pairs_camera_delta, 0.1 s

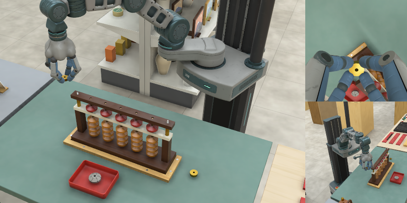R -319 -92 1395, -1 78 62, 94 22 -26, 22, tips 0 -20 156, 21 0 157, 0 21 155, -19 0 157. Base. Camera 1044, 1 -78 -62

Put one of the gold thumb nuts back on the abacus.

position x=+26 y=+7 z=-31 rotation rx=+0.3 ry=-18.8 rz=-15.0 grip=-15 thumb thumb_x=+0 thumb_y=+6 thumb_z=-3 index index_x=-11 index_y=+0 index_z=-5 middle middle_x=+0 middle_y=-5 middle_z=-3 ring ring_x=+11 ring_y=+0 ring_z=-5 | base forward=+0 left=+0 turn_left=+0.0
